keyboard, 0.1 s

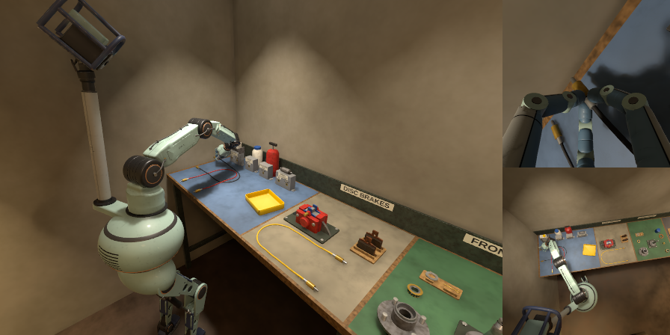R -250 631 1593, -54 68 50, 49 73 -47, 6, tips 0 -10 142, 11 4 143, -10 5 143. Base. Camera 1534, 0 41 91, 100 0 0

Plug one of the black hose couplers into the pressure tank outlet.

> d2 r7 s3 k1 e2 x5 thumb 0 -1 1 middle 1 0 0
